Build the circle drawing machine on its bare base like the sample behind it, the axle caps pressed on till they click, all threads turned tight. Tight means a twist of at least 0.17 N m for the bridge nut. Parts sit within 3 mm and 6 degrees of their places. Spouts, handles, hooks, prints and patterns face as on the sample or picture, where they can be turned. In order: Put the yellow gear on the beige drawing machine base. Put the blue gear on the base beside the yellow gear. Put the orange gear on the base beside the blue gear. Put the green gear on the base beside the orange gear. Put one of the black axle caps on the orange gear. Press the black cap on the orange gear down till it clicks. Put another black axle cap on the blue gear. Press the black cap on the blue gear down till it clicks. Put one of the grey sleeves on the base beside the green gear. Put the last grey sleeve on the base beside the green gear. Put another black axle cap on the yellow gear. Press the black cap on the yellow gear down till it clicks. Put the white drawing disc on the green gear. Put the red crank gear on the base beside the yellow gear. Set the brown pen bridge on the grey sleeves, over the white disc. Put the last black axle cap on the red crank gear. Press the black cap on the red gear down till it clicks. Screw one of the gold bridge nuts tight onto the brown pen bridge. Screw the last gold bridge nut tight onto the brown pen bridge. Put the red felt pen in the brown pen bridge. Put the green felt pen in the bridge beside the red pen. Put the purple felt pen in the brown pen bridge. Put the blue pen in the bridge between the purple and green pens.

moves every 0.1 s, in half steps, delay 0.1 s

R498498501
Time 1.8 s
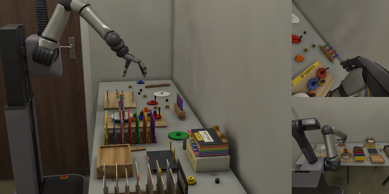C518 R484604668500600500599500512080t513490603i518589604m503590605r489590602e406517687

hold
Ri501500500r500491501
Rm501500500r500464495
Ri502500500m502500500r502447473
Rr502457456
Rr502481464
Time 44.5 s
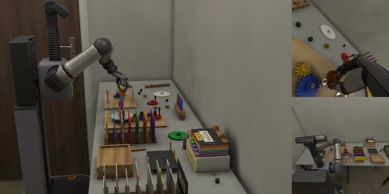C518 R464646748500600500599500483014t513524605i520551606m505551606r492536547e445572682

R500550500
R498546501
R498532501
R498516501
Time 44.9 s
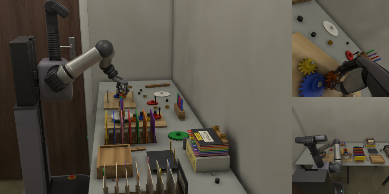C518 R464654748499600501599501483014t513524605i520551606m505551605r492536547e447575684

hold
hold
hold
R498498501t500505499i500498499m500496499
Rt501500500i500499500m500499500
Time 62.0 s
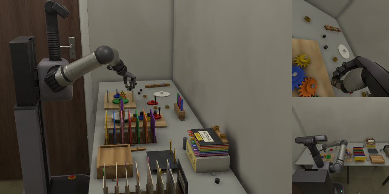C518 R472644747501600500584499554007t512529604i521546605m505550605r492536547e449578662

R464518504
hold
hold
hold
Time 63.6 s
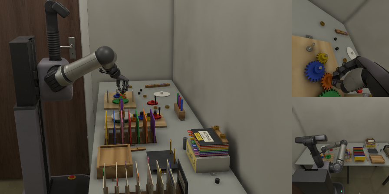C518 R464649748500600500580500560007t512529604i521546605m505550605r492536547e450579662

hold
hold
hold
Rt502507498i499497499
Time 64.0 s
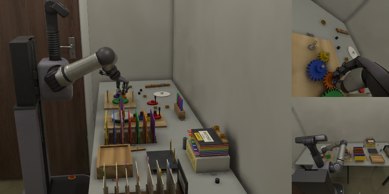C518 R464651748501600500580499560007t512529604i521546605m505550605r492536547e451580663

R499498503t501502500i500499500m500498500
R499496503t500499500i500501500m500501500
R498494501t499498500i500502500m500503500
R500492500t500497500i500503500m500504500
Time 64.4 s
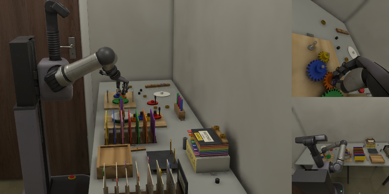C518 R464651748501600500580500560009t513527605i521547606m505551605r492536547e451580663

R500486500t500496500i500504500m500505500
R500482500i500508500r500499504
R499478498i499507500
R499482498r500499505
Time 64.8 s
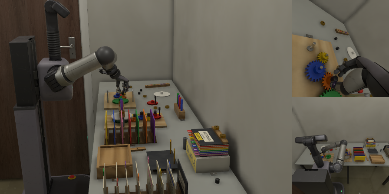C518 R464649748500600500580500560019t512523605i521553606m505556605r492535549e450579663

Rr500499504
Rr500499504
hold
hold
R500500500498500501500t500506500i500493500m500495500
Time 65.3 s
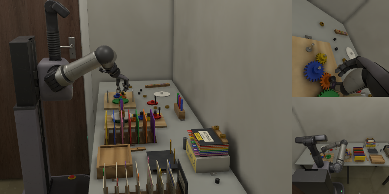C518 R464647748501600500580500560021t512523605i520556606m505556605r492534555e450578662

R501502502
Ri500493499m500495500
R498504501t500505500i500495499m500495500
R498504501t500501500i500498500m500499500
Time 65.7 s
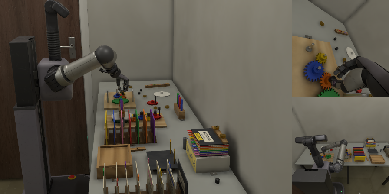C518 R464648748500600499580500560009t512528605i520549605m505551605r492534555e450578662

R498504501t501510497i499495499m500496498r500500499
R498510501t500502500i500499500m500497500r500500501
R498516501t501510496i499496498m500495498r500500499
R498522501t501512495i499494497m500494497r500500498
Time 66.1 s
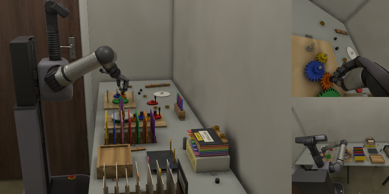C518 R464649748500600500580500560000t513534604i520545605m505547605r492534555e450579663

R497528499t501507497i499497499m500497498
R498532501t501502499i500500501m500499499r500500498
R498536501m500499500r500500498
R500538500r500501499
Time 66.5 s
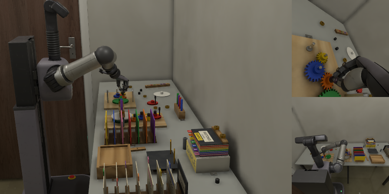C518 R464649748501600501580499560000t512535603i519544604m505547604r492534553e450579663

Ri500500499
R500528500
R500516500
R500502500
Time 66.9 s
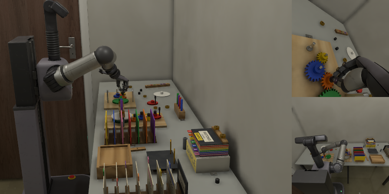C518 R464649748501600500580499560000t512535602i519545604m505547603r492535552e450579663

R500490500e497500492
R498488501
R498488501r500500501
Rt500502500i500499500m500499500
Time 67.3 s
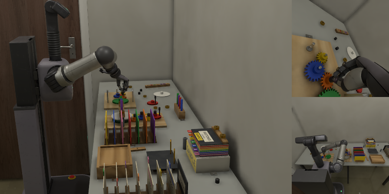C518 R464648748500600499580501560000t513536602i519545604m505546604r492535552e450579662

Rt500503500i500498500m500498500
Rt501504499m500498499r500500499
Rt500495502i500502501m500501501r500499503
R499492503t500486502i500511501m500511501
R501480504t500482501i501514500m500515501
